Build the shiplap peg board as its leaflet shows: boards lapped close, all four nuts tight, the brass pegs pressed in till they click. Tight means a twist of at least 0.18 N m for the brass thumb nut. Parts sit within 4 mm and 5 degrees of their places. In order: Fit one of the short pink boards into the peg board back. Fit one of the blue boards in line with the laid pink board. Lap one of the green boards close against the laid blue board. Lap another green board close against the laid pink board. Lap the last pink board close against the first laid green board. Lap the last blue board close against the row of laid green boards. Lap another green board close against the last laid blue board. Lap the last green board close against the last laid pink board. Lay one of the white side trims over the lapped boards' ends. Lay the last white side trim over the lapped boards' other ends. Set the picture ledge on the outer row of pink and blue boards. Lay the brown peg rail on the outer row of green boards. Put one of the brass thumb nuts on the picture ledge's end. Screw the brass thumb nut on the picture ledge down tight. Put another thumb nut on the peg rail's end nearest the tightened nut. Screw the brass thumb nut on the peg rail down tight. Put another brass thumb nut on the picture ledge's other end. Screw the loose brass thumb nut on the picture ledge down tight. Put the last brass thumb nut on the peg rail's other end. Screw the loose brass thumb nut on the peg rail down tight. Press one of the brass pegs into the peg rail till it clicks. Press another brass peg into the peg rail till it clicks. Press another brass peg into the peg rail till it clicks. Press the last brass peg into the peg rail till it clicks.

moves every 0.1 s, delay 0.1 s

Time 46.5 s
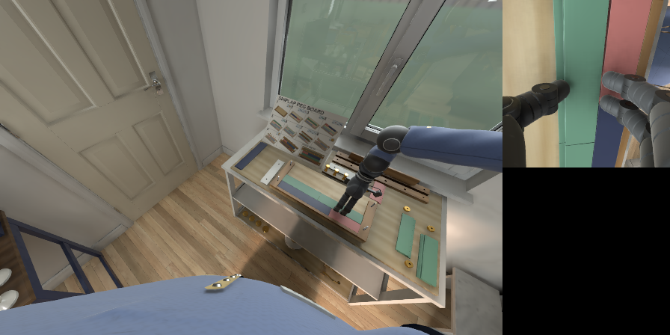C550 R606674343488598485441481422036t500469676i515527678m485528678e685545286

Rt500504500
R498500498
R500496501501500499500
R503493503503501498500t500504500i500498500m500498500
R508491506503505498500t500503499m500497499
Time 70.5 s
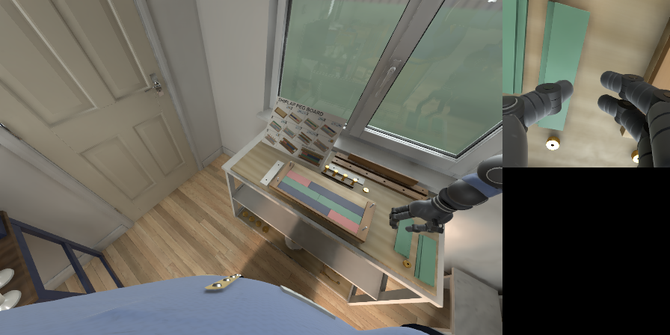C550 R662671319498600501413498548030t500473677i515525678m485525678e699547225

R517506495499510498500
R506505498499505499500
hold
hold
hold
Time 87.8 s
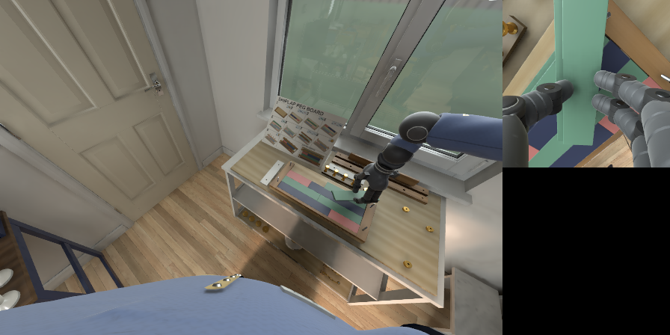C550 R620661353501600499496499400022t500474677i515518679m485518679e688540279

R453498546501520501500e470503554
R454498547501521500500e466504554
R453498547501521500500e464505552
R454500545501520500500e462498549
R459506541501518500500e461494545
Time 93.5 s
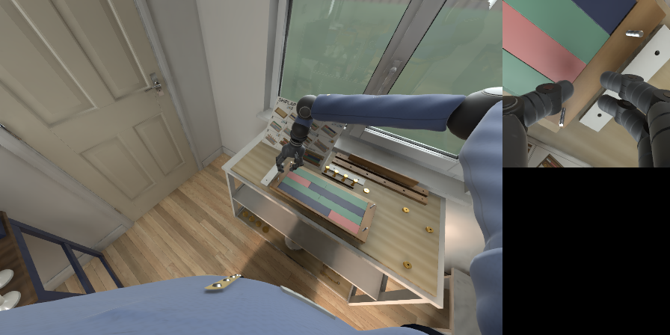C550 R549672398495600500401495509029t500474676i515525678m485525678e639552339

R465498506499531497500e463490523
R467498506499530497500
R474504504499522498500
R483507502499514499500
R492506500500507499500
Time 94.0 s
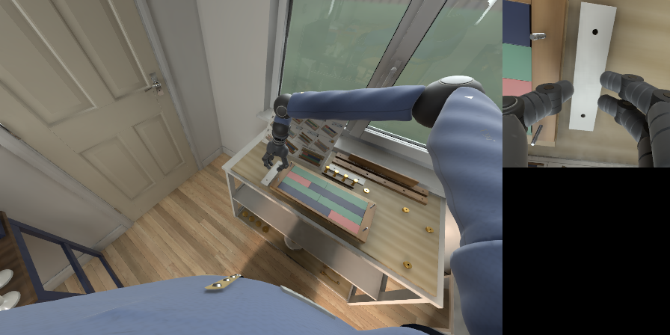C550 R534673401500600500416500554029t500474676i515525678m485525678e622551349

Re491482505
hold
hold
R499500499
R500500500
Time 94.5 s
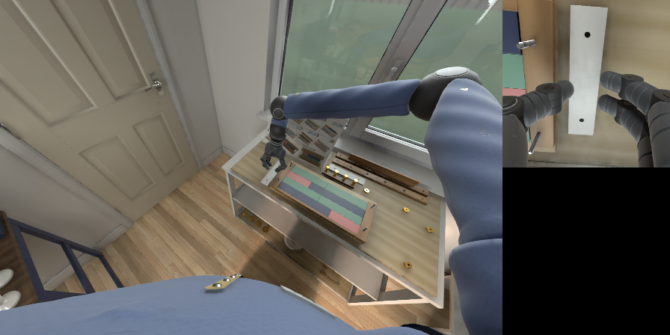C550 R532674401501600500418500558029t500474676i515525678m485525678e618547351

R499506499
R498512498
R498515498
R498514499
R499511499
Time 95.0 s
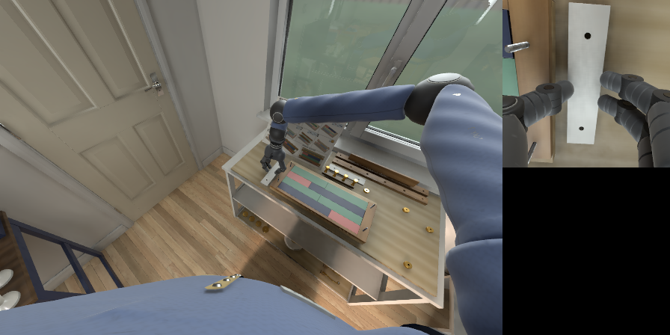C550 R532680401501600500418501558029t500474676i515525678m485525678e617550351

R499508499t500504500i500497500m500496500
R499505499t500504500i500496500m500495500
hold
Rt500504500i500495500m500495500
Rt500504500m500494500
Rt500504500i500495500
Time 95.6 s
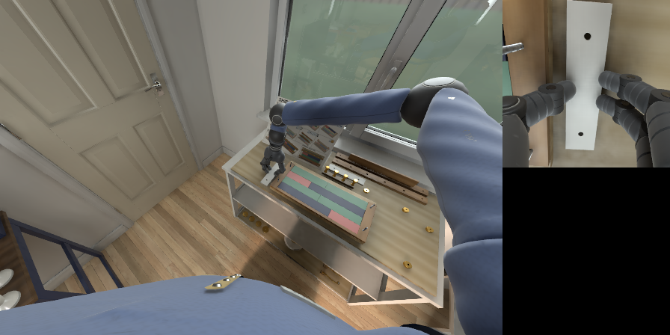C550 R532682402501600500418501558023t500477676i515523678m485523679e617553352

R500505499500501500500t500499500i500494500m500493499
R500504499m500493499
R500503498i500494500m500493499
R500502498500500500500t500501500i500493500m500493500
R501501498i500493499m500493499
R501499498i500498499m500498499
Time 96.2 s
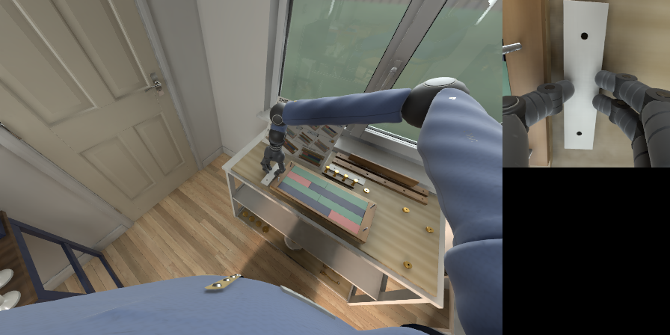C550 R532682402500600500419500558022t500474677i515518679m485518679e617553352

R500497498t500506498i500496498m500496498
R499496498t500510497i500493497m500493497
Rt500512496i500491497m500491497
hold
hold
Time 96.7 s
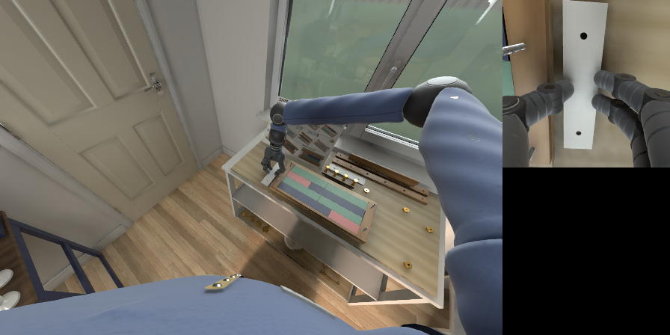C550 R532681401500600500419500558021t500474677i515518679m485518679e617552351

hold
hold
R499489500
R499476499
R501461498e506476497
R507454496e508466495
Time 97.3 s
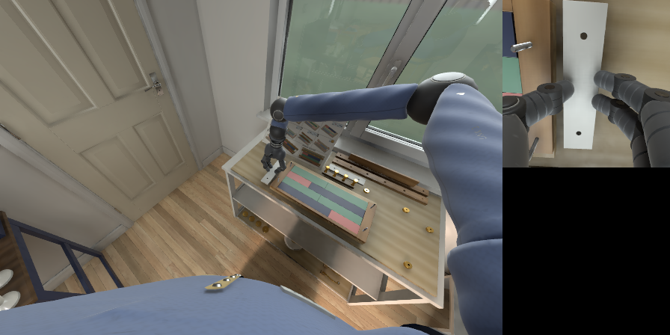C550 R532675401500600500419500558021t500474677i515518679m485518679e618549351

R521462490499501500500e517459489
R534478485499502500500e528469483
R532497485e525490485
R521505490
R508505496
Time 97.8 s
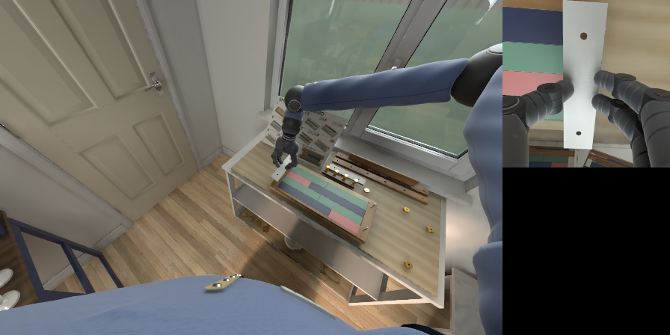C550 R545662396500600500420500560021t500474677i515518679m485518679e628533345

hold
R499499499
hold
hold
hold
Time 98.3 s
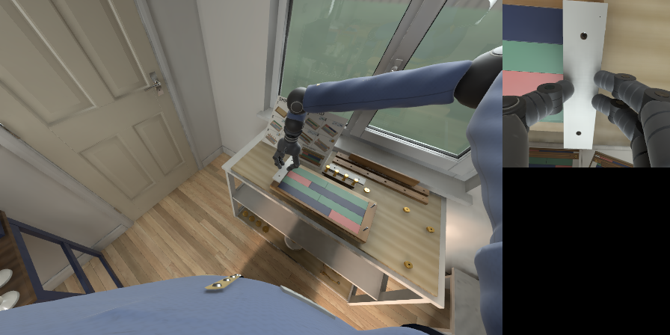C550 R546663395500600500420500560021t500474677i515518679m485518679e630534344

R499500500501501500500
hold
R499501499
R499502499
R499504499
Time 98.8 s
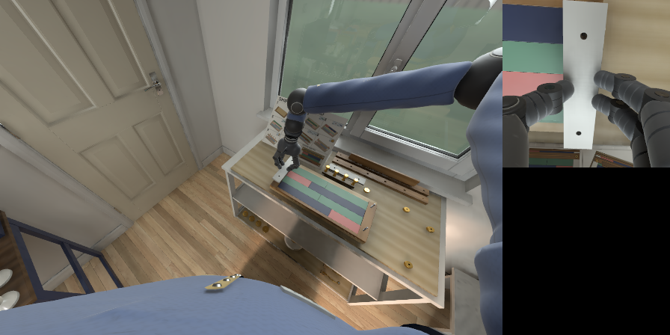C550 R546664395500600500420500560021t500474677i515518679m485518679e631534344

R499505499
R499507499
R499509499
R499511499
R499511499
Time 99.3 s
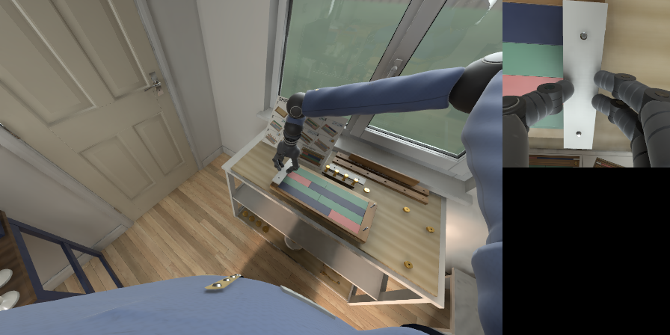C550 R546668395500600500420500560021t500474677i515518679m485518679e630537344

R499510499
R499509499
R499506499
hold
hold
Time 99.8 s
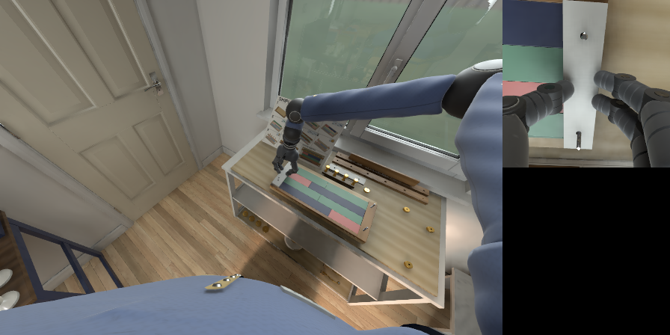C550 R546673395500600500420500560021t500474677i515518679m485518679e630541345

hold
R499499500t500511496m500491496
R499498500t500508497i500495497m500495497
Rt500502499i500503499m500503499
R499496499t500498499i500508499m500508499
R499492499i500509500m500509500e502495499
R499488499500501500500t500498500i500505500m500505500e501493499
R503484500500502500500e506490496
R510482500500505500500
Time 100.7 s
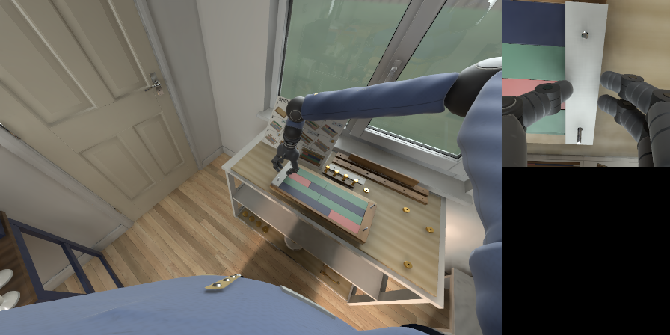C550 R546671395500600501421500561031t500473676i515526678m485526678e630539344

R526484502500514500500
R542492502500522500500
R556498503500528500500e538506474
R561499504500530500500e538505472
R562499505500531500500e534507473
